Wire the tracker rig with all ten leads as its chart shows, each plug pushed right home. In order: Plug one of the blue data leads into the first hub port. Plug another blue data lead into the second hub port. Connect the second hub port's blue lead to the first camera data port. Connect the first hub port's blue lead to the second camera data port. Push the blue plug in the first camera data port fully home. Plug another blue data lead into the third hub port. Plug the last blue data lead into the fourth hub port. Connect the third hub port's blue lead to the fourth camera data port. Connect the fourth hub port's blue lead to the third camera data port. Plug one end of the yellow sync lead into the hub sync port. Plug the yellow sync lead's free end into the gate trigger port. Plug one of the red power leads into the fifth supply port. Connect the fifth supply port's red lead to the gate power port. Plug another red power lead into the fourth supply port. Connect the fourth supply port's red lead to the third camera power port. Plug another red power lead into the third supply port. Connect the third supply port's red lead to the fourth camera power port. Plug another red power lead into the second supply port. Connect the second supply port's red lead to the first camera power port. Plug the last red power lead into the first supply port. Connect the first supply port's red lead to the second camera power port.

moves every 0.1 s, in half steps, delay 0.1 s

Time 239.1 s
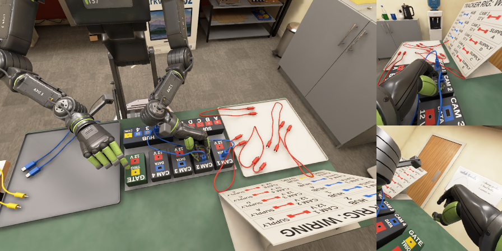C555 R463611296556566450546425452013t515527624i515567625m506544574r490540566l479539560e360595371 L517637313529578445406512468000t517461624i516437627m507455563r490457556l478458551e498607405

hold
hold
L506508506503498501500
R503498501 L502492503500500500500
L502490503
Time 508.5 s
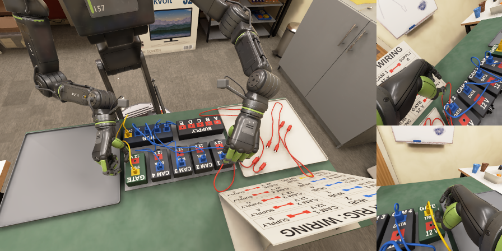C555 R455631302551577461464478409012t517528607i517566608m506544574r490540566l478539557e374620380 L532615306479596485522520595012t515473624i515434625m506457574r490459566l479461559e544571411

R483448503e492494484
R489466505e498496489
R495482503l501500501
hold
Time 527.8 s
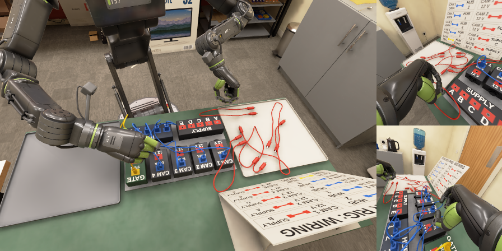C555 R479609312546583531585468459011t517529606i517566608m506544574r490540566l479539560e378584354 L540623364492591459403503526000t517461606i519449608m506456568r490459561l479460555e559584456

hold
hold
hold
hold
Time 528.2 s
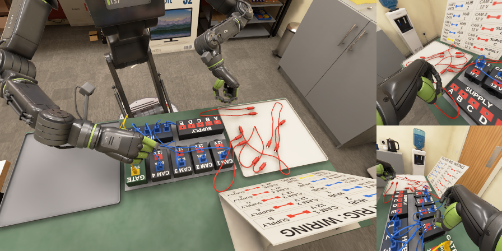C555 R478609312546583531585468459011t517529606i517566608m506544574r490540566l479539560e378584354 L539623364492591459403503526000t517461606i519449608m506456568r490459561l479460555e559584456

L509502488506500499500i500501499
L518506472512498497500t501502500i500496500m500500502r500500501l500500501
L531510459521498496500t500509500i499488500r499500503l500501503
L543516455529496494500t500513500i498484500m500500502r499500504l500502503
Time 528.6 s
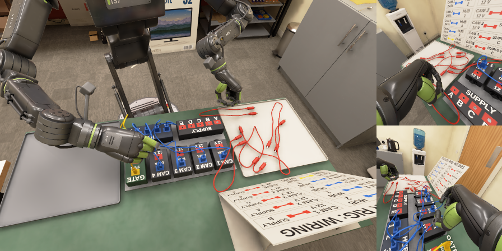C555 R478610312546583531585468459011t517529606i517566608m506544574r490540566l479539560e378584354 L544625359494594468403502525000t518463606i519445608m506456570r490459562l479460556e558584449

L544518461532492494500t500511501m500500502l500501503
L543520474530488495500t500506500m500500504r500500502
L543520485524480497500r500500502l500500501
L543520494518472498500i500501500
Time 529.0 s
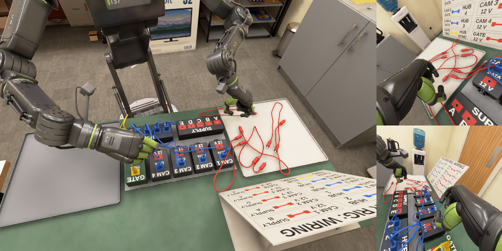C555 R479610312546583531585468459011t517529606i517566608m506544574r490540566l479539560e378584354 L553630353498599487402500518014t517473606i517432608m506457573r490459565l479461559e554582439

L541520505513468499500i500501500e480494463
L537518510511468498500
L527514514509476499500t500499500
L516510514507484500500
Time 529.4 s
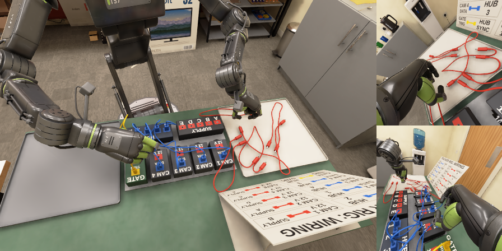C555 R478609312546583531585468459011t517529606i517566608m506544574r490540566l479539560e378584354 L561635354500600498400500496014t517474606i517433608m506456574r490460566l478461559e550581431

L508504509
L502498503500498500500
hold
L499498503
hold
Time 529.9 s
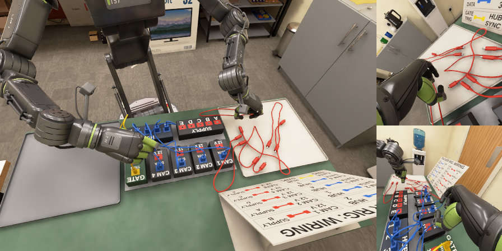C555 R478610312546583531585468459011t517529606i517566608m506544574r490540566l479539560e378584354 L563636355500600500400500491013t517473606i517433608m506456574r490460566l478461559e549582430

hold
hold
L502498503
hold
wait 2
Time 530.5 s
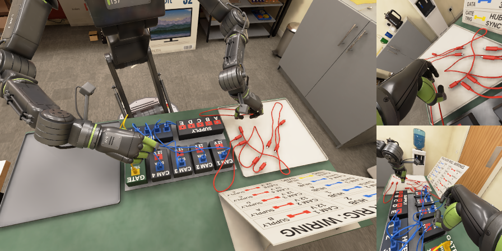C555 R478610312546583531585468459011t517529606i517566608m506544574r490540566l479539560e378584354 L563636355500600500400500491013t517473606i517433608m506456574r490460566l478461559e549582430

L498510497500498500500
L495526491
L493544485500496500500
L493554481
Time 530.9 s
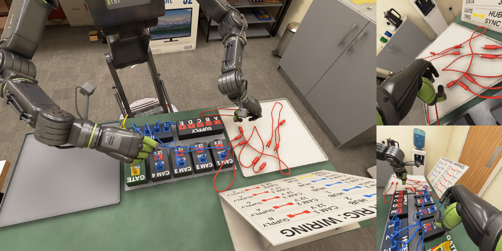C555 R478609312546583531585468459011t517529606i517566608m506544574r490540566l479539560e378584354 L563640354500600500401500489013t517473606i517433608m506456574r490460566l478461559e547583428

L493548485499498498500
L495536491499498498500
L498524497
L500516500
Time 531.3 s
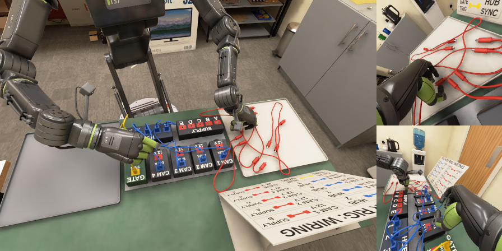C555 R478610312546583531585468459011t517529606i517566608m506544574r490540566l479539560e378584354 L561650350500600500401500487013t517473606i517433608m506456574r490460566l478461559e540586424

L500510504
L499506503
hold
hold
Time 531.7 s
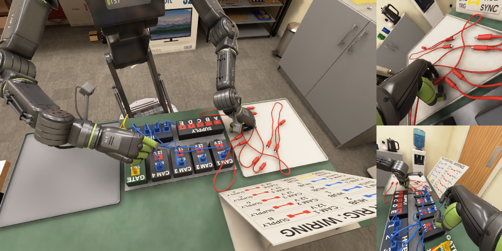C555 R478609312546583531585468459011t517529606i517566608m506544574r490540566l479539560e378584354 L562652350500600500401500487013t517473606i517433608m506456574r490460566l478461559e539587423

hold
L499500503
L499502503
L499502503
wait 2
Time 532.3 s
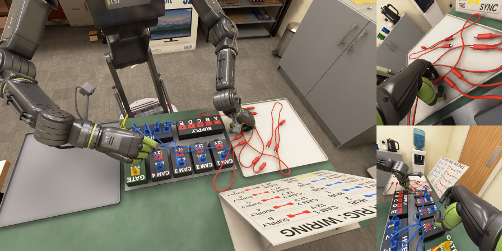C555 R478610312546583531585468459011t517529606i517566608m506544574r490540566l479539560e378584354 L561653350500600500401500487013t517473606i517433608m506456574r490460566l478461559e539587423

L499500503
L501502502
hold
L499502503i500499501
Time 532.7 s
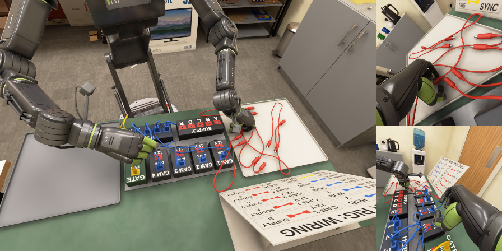C555 R478609312546583531585467459011t517529606i517566608m506544574r490540566l479539560e378584354 L562653350500600500401500487013t517473606i517433607m506456574r490460566l478461559e538587423

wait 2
Lt500496501i500504501
hold
Lt500496500
Lt500497500i501505500
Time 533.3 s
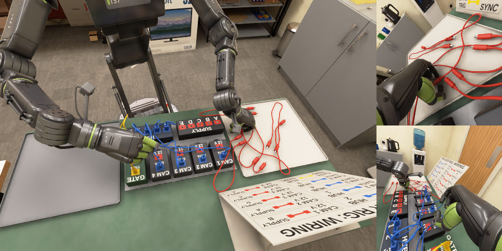C555 R478609312546583531585468459011t517529606i517566608m506544574r490540566l479539560e378584354 L562653350501600500401501487009t517470607i517435608m506456574r490460566l478461559e538587423

Li501505500
Lt500502500
Lt500504500i500505500
Li500505500
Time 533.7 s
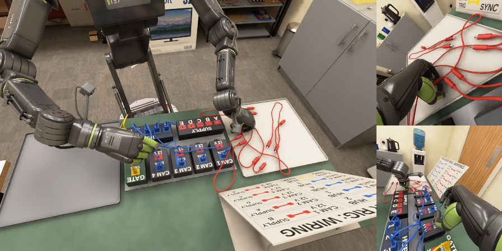C555 R478609312546583531585468459011t517529606i517566608m506544574r490540566l479539560e378584354 L562653350500600500401500487005t517468606i518439608m506456574r490460566l478461559e538587423

hold
Li500505500
hold
Li500505500
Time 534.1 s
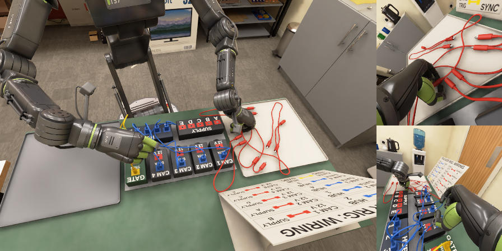C555 R479609312546583531585468459011t517529606i517566608m506544574r490540566l479539560e378584354 L562653350501600500401501487007t517472606i518442608m506456574r490460566l478461559e539587423

Li501505500
hold
Li501505500
Lt500499500i500501500
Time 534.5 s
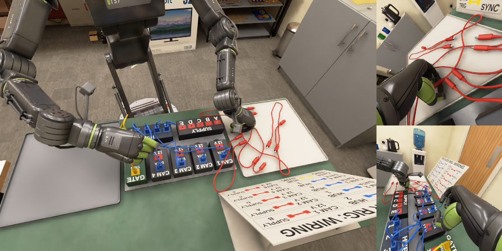C555 R478609312546583531585468459011t517529606i517566608m506544574r490540566l479539560e378584354 L562653350501600500401501487006t517472606i519446608m506456574r490460566l478461559e539587423

Lt500496499i500503498m500500499r500500499l501500499
Lt501494498i501504497m500500497r500500497l501500497
L497502502
L497498502t500496498i501505498m500500497r500500497
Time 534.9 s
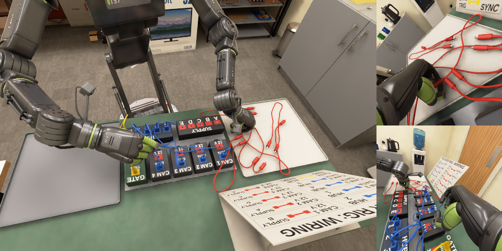C555 R478610312546583531585468459011t517529606i517566608m506544574r490540566l479539560e378584354 L562653350501600500401501487003t518469606i519446607m507456572r490460564l479461557e539587423

L497490502m500500497r500500497l501499497
L498478501i501507497m500500497
L501470502t500497498i501507497m500500497r500500497
L499472503m500500497r500499497l500500498e511486498
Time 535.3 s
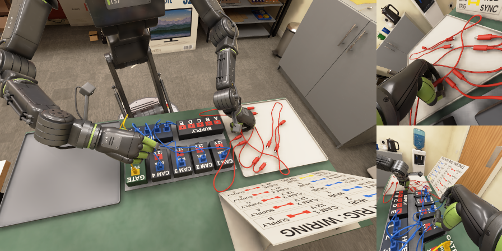C555 R478610311546583531585468459011t517529606i517566608m506544574r490540566l479539560e378584354 L561651350500600500401500487002t518468606i519445608m507456569r490460561l479460555e539587423

L499482503
L501490502m500500497r500499497l500499498
hold
hold
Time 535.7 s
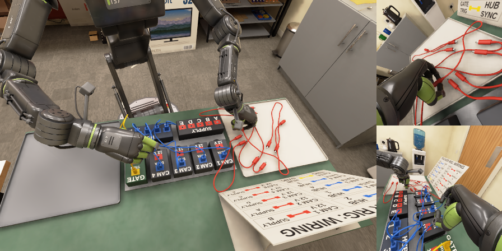C555 R478609312546583531585468459011t517529606i517566608m506544574r490540566l479539560e378584354 L561648350500600500401500487001t518467606i519445609m507456565r490459558l479460552e541585424

Lm500499498r500499499l500499499
L502498499500502500500
L508498490500508500500
L514498489500518500500
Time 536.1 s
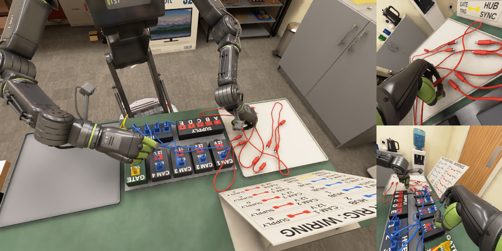C555 R478609312546583531585468459011t517529606i517566608m506544574r490540566l479539560e378584354 L562648349500600500401500490002t518467606i519445609m507455563r490458557l478458551e541585423

L517498494500528500500
L515500502498534501500
L509500511498536501500
L504498514500538500500
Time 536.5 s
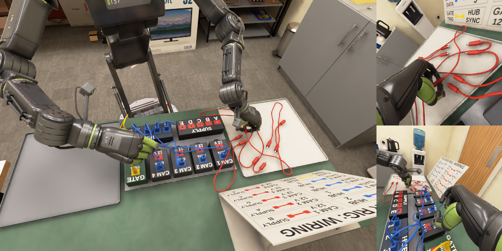C555 R478609312546583531585468459011t517529606i517566608m506544574r490540566l479539560e378584354 L565648349500600500401500514002t518467606i519445609m507455563r490458557l478458551e546585429

L502498511500538500500
L502498511500538500500
L502498511500538500500e527490533
L502498511498536501500e526488531
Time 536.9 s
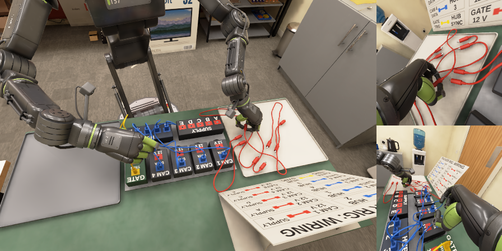C555 R478610312546583531585468459011t517529606i517566608m506544574r490540566l479539560e378584354 L566648351500600500409500542002t518467606i519445609m507455563r490458557l478458551e552584437

L502498511498536501500
L502498511500538500500
L502498511500538500500
L500498512500536500500
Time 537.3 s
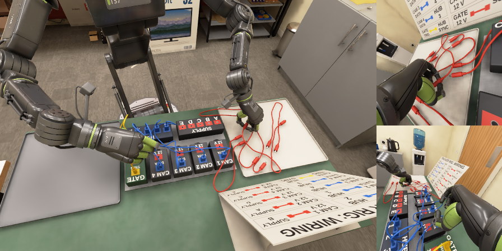C555 R479609312546583531585468459011t517529606i517566608m506544574r490540566l479539560e378584354 L566648353500600500422500563002t518467606i519445609m507455563r490458557l478458551e556582443

L500498512498536501500
L501496509498538501500
L502498511500538500500
L500498512500536500500
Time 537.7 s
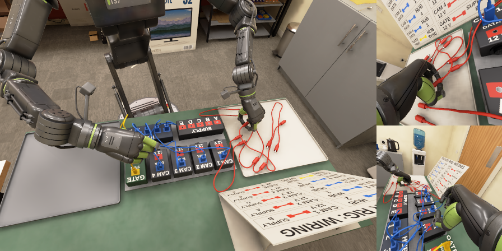C555 R479609312546583531585468459011t517529606i517566608m506544574r490540566l479539560e378584354 L567648355500600500446500584002t518467606i519445609m507455563r490458557l478458551e560579450

L500498514500536500500
L499496517500538500500e515478517
L500496519501538502500
L498498520501536502500
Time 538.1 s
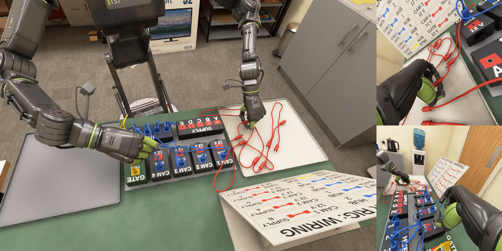C555 R479610312546583531585468459011t517529606i517566608m506544574r490540566l479539560e378584354 L567648358501600500469500595002t518467606i519445609m507455563r490458557l478458551e563576454

L498498520500536500500
L499502517500532500500
L500510512500522500500
L497516507498512501500
